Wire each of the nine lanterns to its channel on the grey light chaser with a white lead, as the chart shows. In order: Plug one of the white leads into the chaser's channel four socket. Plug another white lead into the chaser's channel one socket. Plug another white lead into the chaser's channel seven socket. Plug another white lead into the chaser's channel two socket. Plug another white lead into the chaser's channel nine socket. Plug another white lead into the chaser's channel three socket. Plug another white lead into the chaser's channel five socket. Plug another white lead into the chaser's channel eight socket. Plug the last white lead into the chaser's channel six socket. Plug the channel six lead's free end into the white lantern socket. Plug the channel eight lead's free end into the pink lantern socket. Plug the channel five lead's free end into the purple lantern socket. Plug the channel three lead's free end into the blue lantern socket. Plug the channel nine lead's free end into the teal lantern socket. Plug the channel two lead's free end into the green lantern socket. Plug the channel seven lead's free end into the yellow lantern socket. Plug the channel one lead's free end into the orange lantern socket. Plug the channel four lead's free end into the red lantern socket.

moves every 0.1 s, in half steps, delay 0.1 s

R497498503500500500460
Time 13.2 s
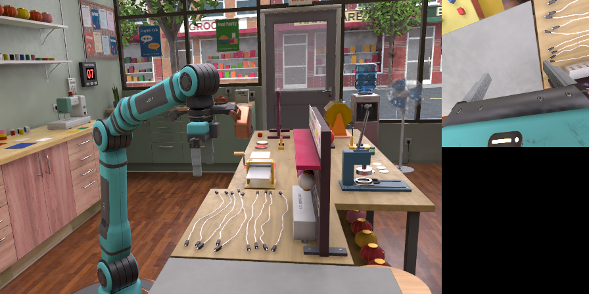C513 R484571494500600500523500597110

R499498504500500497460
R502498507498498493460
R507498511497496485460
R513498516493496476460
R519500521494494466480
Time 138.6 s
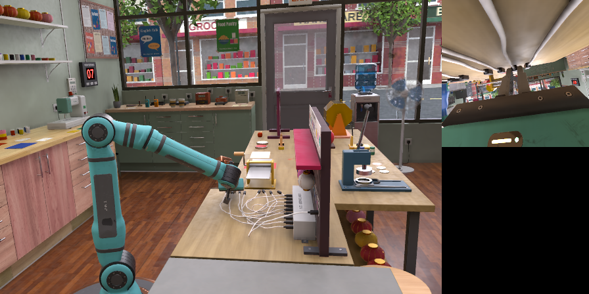C513 R505651677507557582400502507010

R503436477496516471500
R509430461495524465500
R513428446493530461500
R519432430493534461500
R523438418492536462500
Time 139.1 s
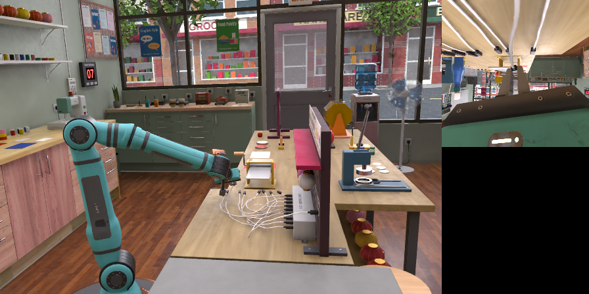C513 R507638671530556577405523520010

R527446408491538464500
R530452400488540467500
R532458395489542470500
R535464389487544471500
R537470386486544473500
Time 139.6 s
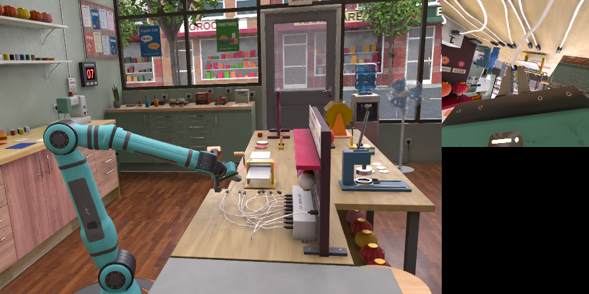C513 R513628652561550562421546541010

R538474381485544474500
R541476378483546476500
R542480377482546478500
R544484373481548479500
R546488372481548482500
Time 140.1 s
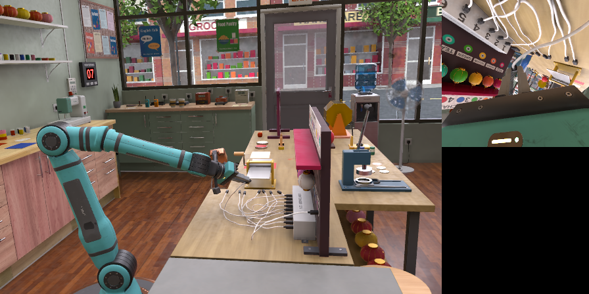C513 R522623628584543535445563555010

R548488369479548485500
R551490369479548488500
R554492368477548487500
R555494367478548489500
R558496366476548491500
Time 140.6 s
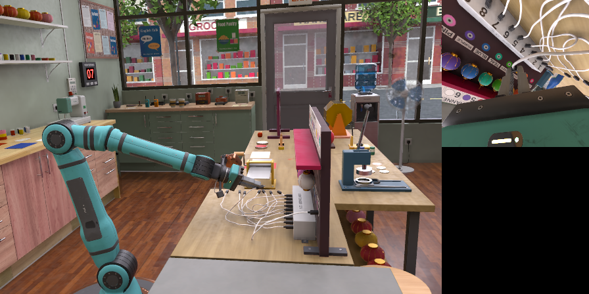C513 R532621602593536500471575559010

R559498365475548495500
R562500367474548497500
R567502368476548498500
R574502372474548500500
R582502378474546500500
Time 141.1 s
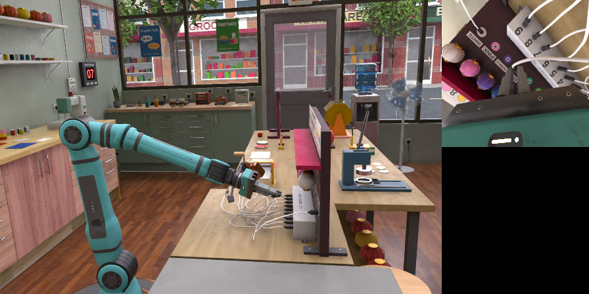C513 R545621575589530465492585552010

R585502391473544501500
R585502406474540500500
R580502428479532501500
R568502449483524499500
R551502469489516501500
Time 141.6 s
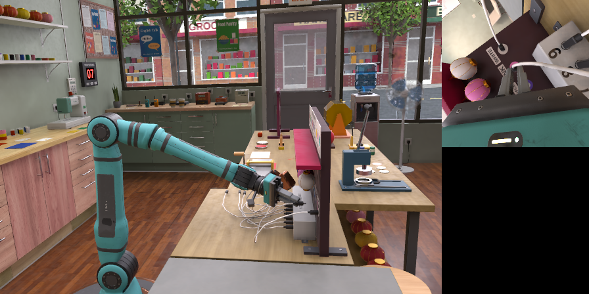C513 R561622555575523438504593538010

R534500484
R519498492497504500500
hold
hold
hold
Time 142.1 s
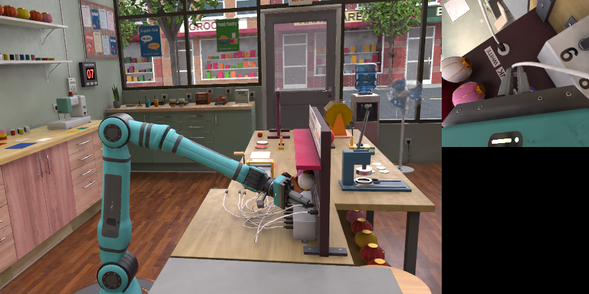C513 R567622552571520433505594534010

hold
R500496500
R504494498498500499500
R513494497
R518496497
R524496496
R528496494
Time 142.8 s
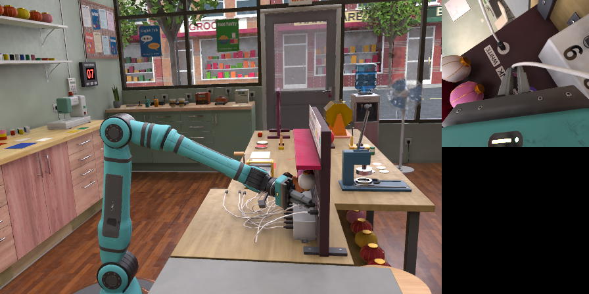C513 R569622552571520433505594533010

R526496493
R524496493
hold
hold
hold
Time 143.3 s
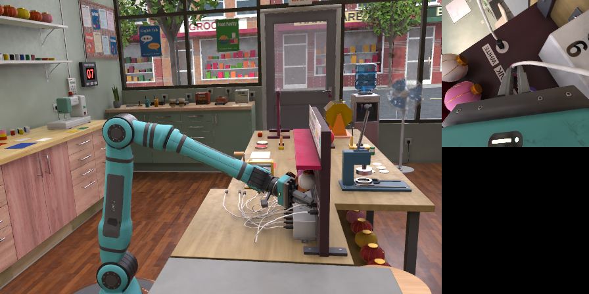C513 R570622552570520432505594534010

R508496496
R498496499
R496496499
hold
hold
hold
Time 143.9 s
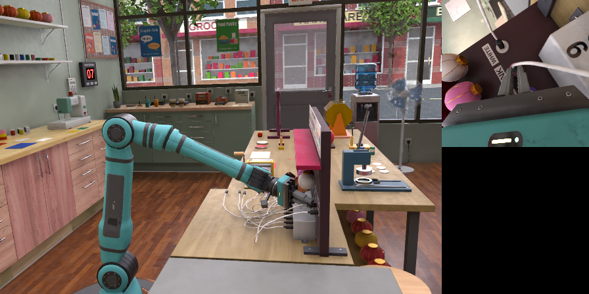C513 R570622552571520433505594533010

R498496499500500497512
hold
hold
hold
R496498502500498500500
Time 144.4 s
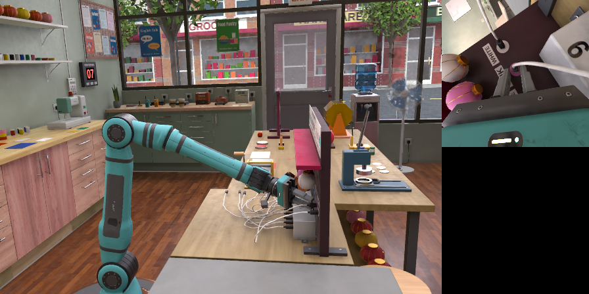C513 R570622552571519433506594533022

R493498505
R485496511502496501500
R475494521503494500500
R461492535507488498500
R445490551513482497500
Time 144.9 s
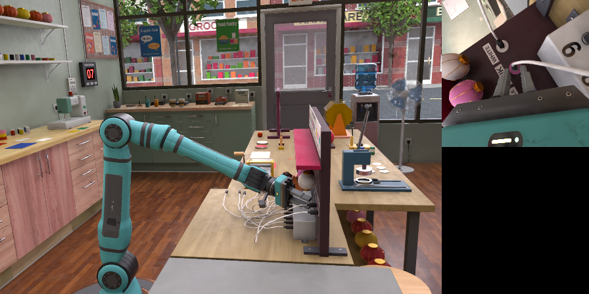C513 R569622553573520434505594534022

R433492569518474497500
R423496587523466498500
R417502600527462499500
R415506609528460500500
R416508615529458503500
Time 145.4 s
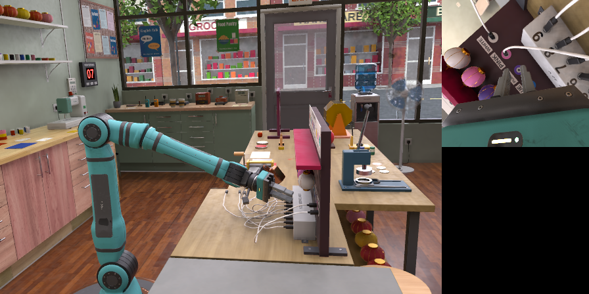C513 R554621570585526454499588547022

R419510617529458503500
R419512620527458504500
R422514623529458506500
R424516621528458507500
R428516619528458510500
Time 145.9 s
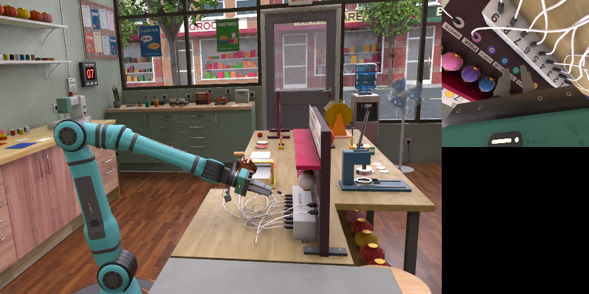C513 R538624593593534485482577561022

R429518618527458512500
R431518619525458513500
R433518619525458513500
R433518619526458516500
R435518620523458519500
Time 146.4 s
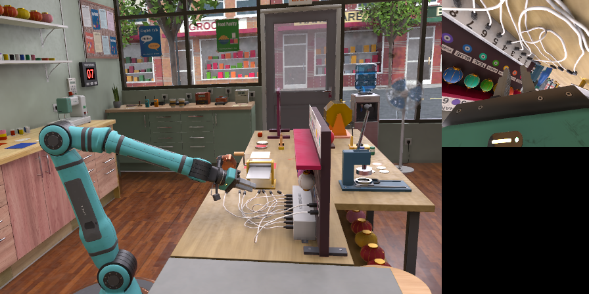C513 R525628617590541518458564565022

R436518618522458521500
R439520615521458522500
R440520614521458525500
R443522611520458527500
R445522610517458527500
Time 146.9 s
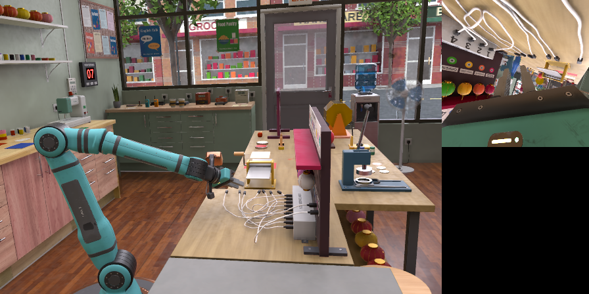C513 R512632640574548547433546558022

R448522607516460528500
R452522606514460530500
R455526602513460531500
R459528601512462533500
R464530594510462535500
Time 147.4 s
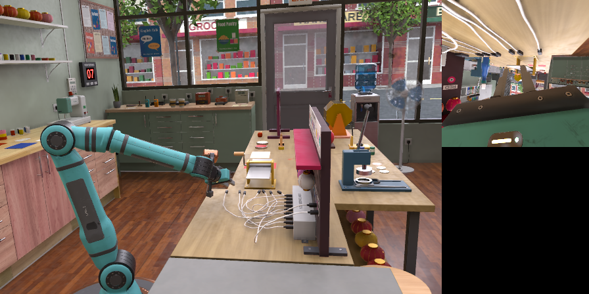C513 R503637661547554569412526540022

R470532590509466533500
R479532579509470530500
R488530568507476526500
R495522553505482519500
R499514538
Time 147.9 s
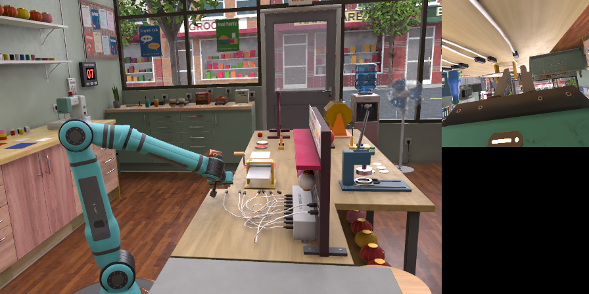C513 R498644678520557579402504521022

R501508524
R500504513500498503500
hold
hold
hold
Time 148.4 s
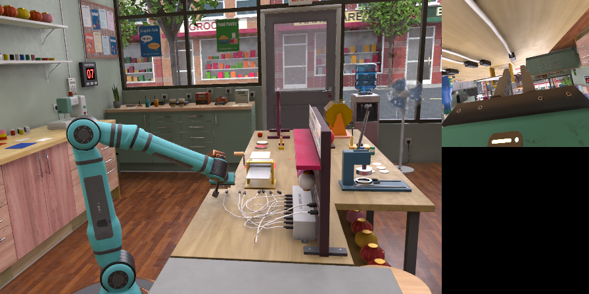C513 R498646682515558580402500518022

hold
R498502499
R498510499
R498522499
R500530500
R500532500
R498526499
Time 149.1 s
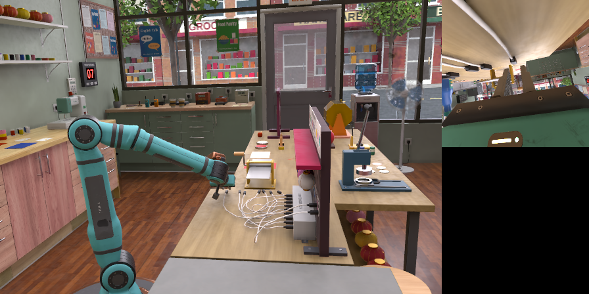C513 R498649682515558580402500518022

hold
R497504500501502498500
R497500500
hold
R498498499500500500500
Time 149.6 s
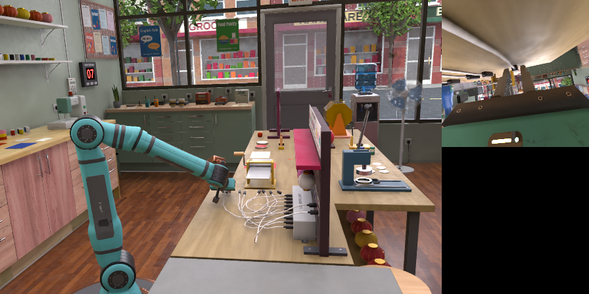C513 R498652682516557581402500519022

R498498499
R498498499500500500478
hold
hold
hold
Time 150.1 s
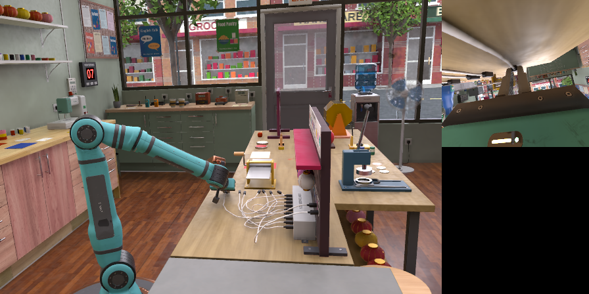C513 R498652682516557581402500519010

R498496499
R498490499
R500480497499502494500
R499466494500504487500
R502452488498508477500
R505438478497514469500
R511428465496520463500
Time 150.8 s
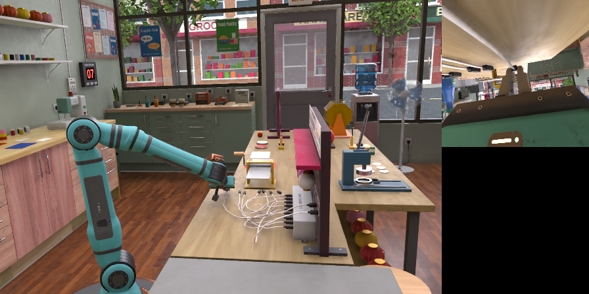C513 R499648681520557580402506521010

R517426451495526462500
R524428437495530462500
R529434423492534462500
R536442413491536464500
R539450405488540467500
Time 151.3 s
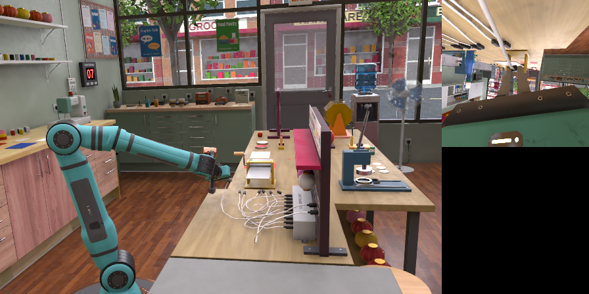C513 R502636673544552574410528534010

R543458398489540470500
R545462395487542471500
R547468389486542473500
R550472389483544476500
R551478384482544478500
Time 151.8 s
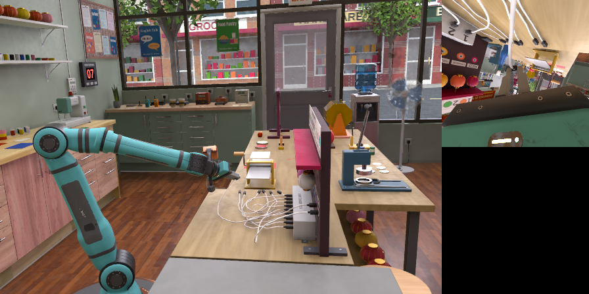C513 R512626652574543552432551554010

R555482382481546479500
R557484381478546482500
R558486379479546485500
R561488379477546487500
R562490377478546489500
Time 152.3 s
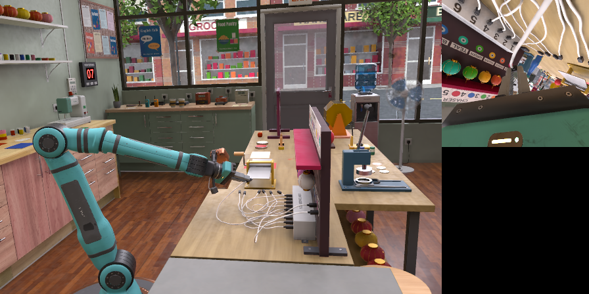C513 R523622628590537522458566563010

R563492379476546491500
R566494378475546492500
R568496380474546494500
R572498381474546497500
R574498382473546498500
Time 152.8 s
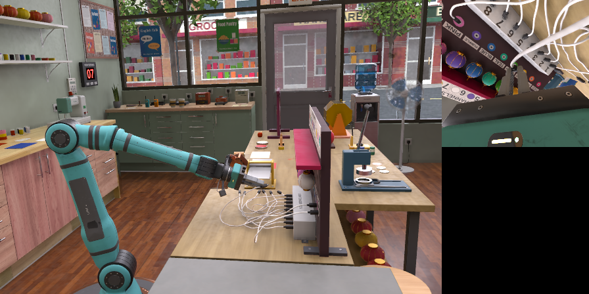C513 R536621604594532487482578560010

R578500383474546500500
R581500388473546501500
R586502395473544501500
R589502405473542504500
R589502420475538502500
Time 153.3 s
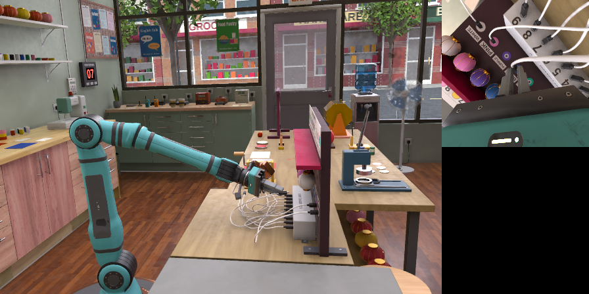C513 R552621581585526454499588548010

R581500440479532503500
R568500458483524502500
R550500474489516501500
R531498487
R515498494
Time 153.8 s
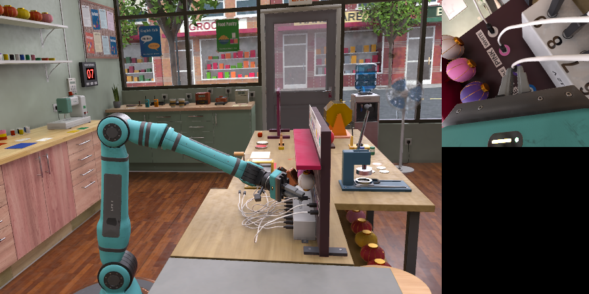C513 R567622569572520434506593535010

R507496498
hold
hold
hold
hold
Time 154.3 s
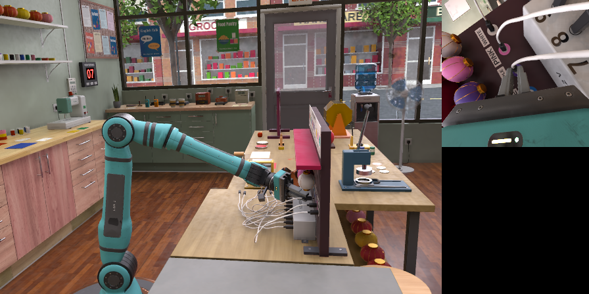C513 R570622568571520433506594534010

R501498498
R507498498
R513498497
R519498495
R524498496
R527498496
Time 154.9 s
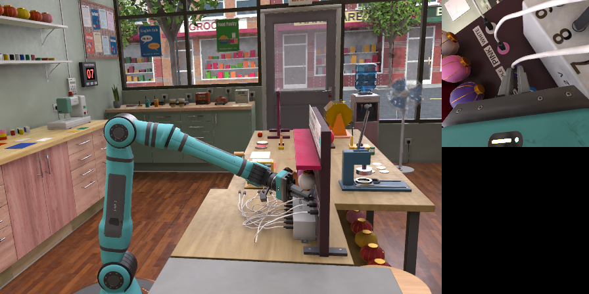C513 R572622568571520433506594534010

R528498494
R525498495
R521498494
hold
R521498494498494499500
hold
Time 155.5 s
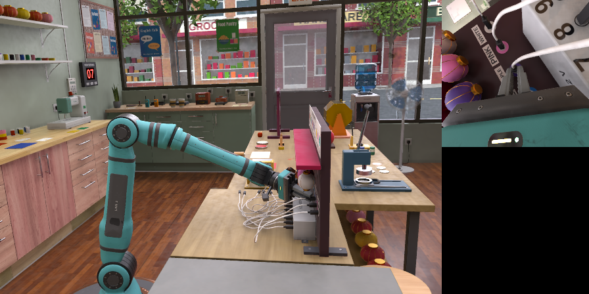C513 R573622568570520432506594534010

hold
hold
R508498496
R498498499
R496498499
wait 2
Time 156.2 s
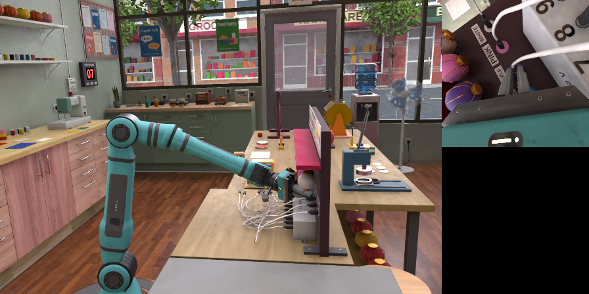C513 R573622568571519433506594533010

hold
R498498499500500500512
hold
hold
hold
R496494502
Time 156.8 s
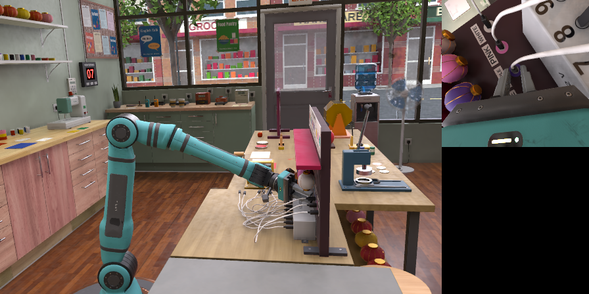C513 R573622567571519433506594533022

R492494504500498500500
R485494511503496500500
R476494519504492498500
R465492530507486498500
R453494544511478499500
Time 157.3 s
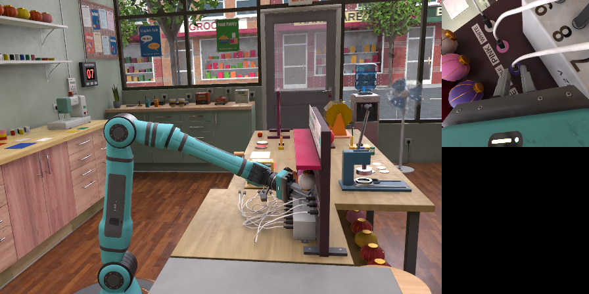C513 R571622569573520434506594534022

R443494557517470498500
R436496569523464498500
R434500578526460500500
R433504585527458502500
R434508590526458503500
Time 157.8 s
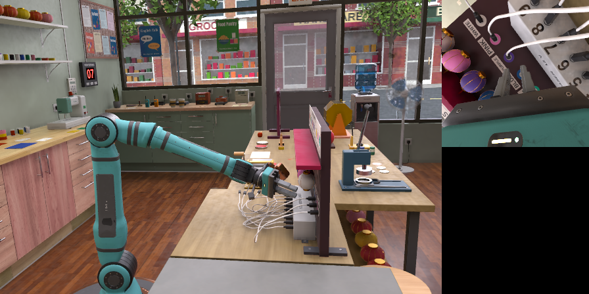C513 R561621580584525453499589545022

R437510593526456503500
R438510597526456506500
R440514598526456509500
R442514599527458512500
R444516599525458513500
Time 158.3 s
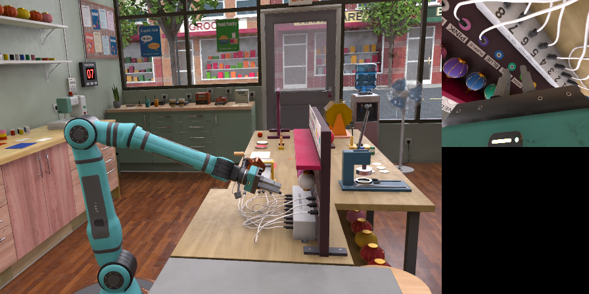C513 R548623599593533484481580557022

R449516600525458513500
R449518600526458516500
R450518601524458518500
R452518600523458519500
R453520598522458521500
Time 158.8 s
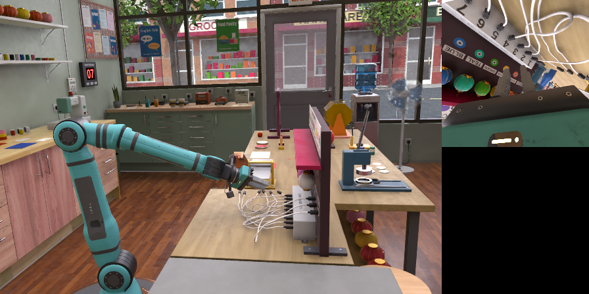C513 R538627619589542517457566561022

R456520598522458523500
R457522597521458525500
R458522595520460527500
R461522592518460528500
R463522592518460528500
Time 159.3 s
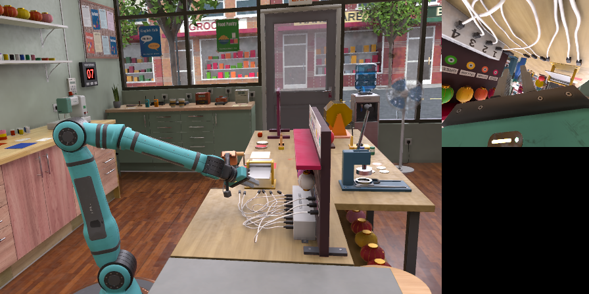C513 R529632639573550547432549554022

R466524589517460530500
R467526587516462531500
R471528585515462533500
R473528584512462533500
R479530579512464533500
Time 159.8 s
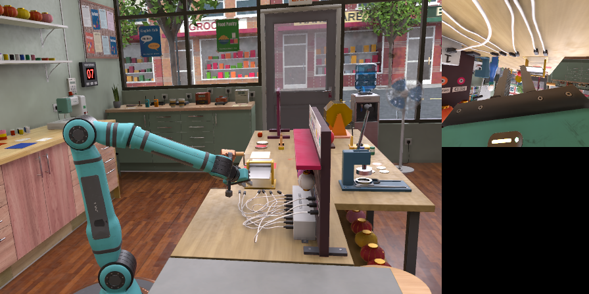C513 R522637657547555569412527538022

R483532574509466533500
R489530564509470530500
R496528556507476526500
R500520544506484518500
R500514531504490511500
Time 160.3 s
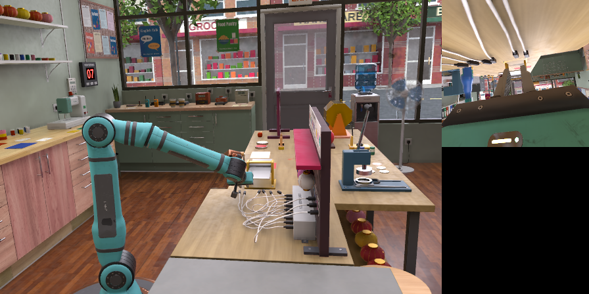C513 R519643671518558580402505518022

R500506518
hold
hold
R499498502
hold
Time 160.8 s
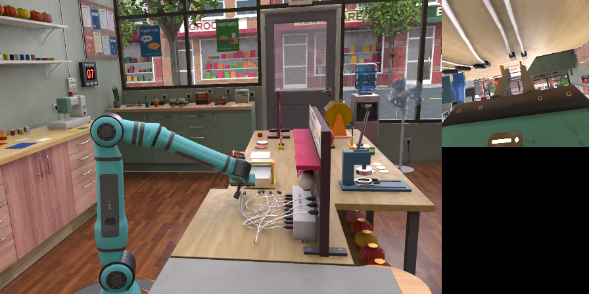C513 R520646675511557581401500514022

hold
hold
R498500499500500500494
R498506499
R498514499
R498520499
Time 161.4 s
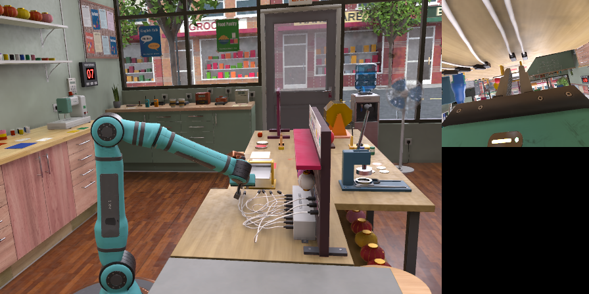C513 R520646676511557581401500514016

R498524499
R498524499498502499500
R498522499
R498516499
R498508499500500500500
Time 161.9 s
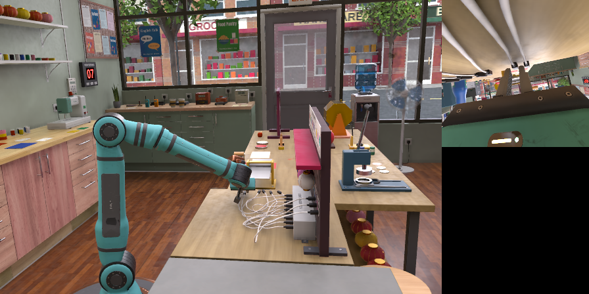C513 R520651675512558581401500515016

hold
hold
R498498499
hold
hold
R498498499500500500484
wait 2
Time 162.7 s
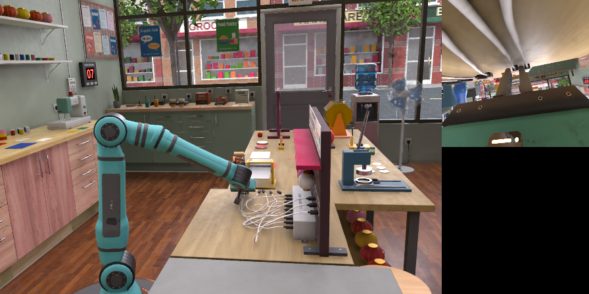C513 R520652675512558581401500514011

hold
R498494499
R498490499500500497500
R498480499499502494500
R498470496500506487500
R499456492498510480500
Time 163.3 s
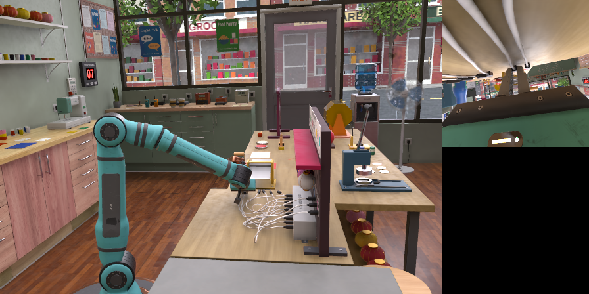C513 R520651675513558581401501515010

R500444487496516471500
R502436478492522465500
R505430468492526462500
R511432455491530461500
R514434445491532461500
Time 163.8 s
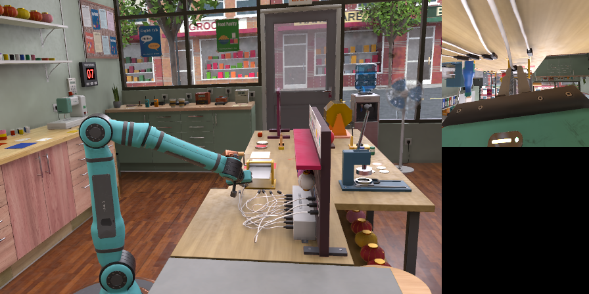C513 R521641673532556576405520525010

R519440433489536463500
R523444425490538465500
R525452417488538467500
R527460414486540470500
R529464408484540472500
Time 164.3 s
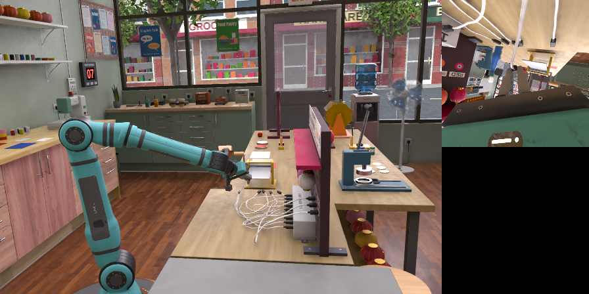C513 R525630660562549561422544543010

R532468405485542474500
R534474401483542476500
R536478400482544478500
R539482400481544479500
R540482398480546481500
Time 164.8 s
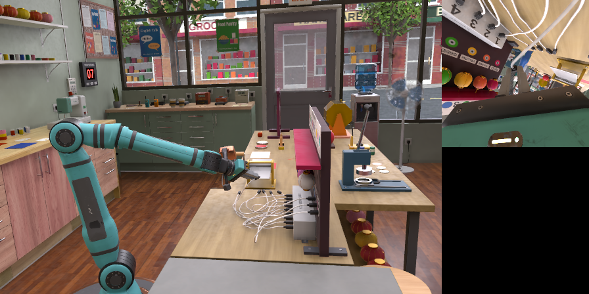C513 R532624641584541536445562556010

R541486399480546483500
R541488399479544488500
R543490401478544489500
R546494400476544491500
R550496401475546492500
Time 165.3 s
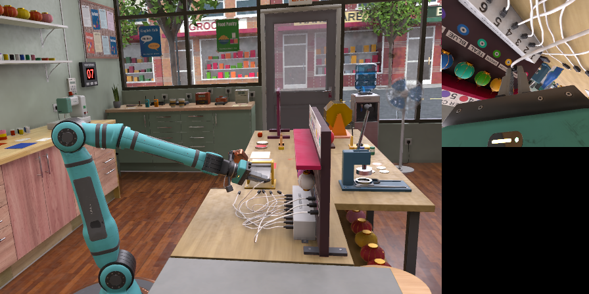C513 R540621620594535503470575560010

R553498401477546494500
R557498402475546495500
R560498405476546498500
R565500411474546500500
R570502418474546500500
